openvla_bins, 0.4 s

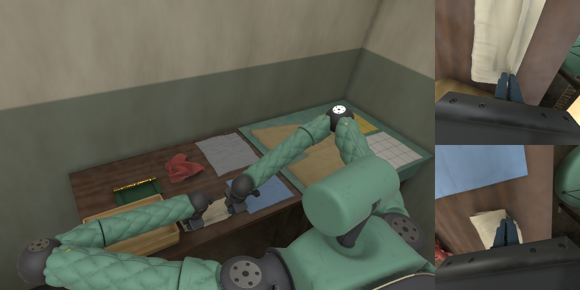R 58 289 1351, -19 62 76, 45 75 -49, 2. L -115 337 1268, -20 62 76, 45 75 -49, 6. Camera 1073, 7 -78 -62

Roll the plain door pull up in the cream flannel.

129 129 126 128 128 128 47 130 129 126 128 128 128 43
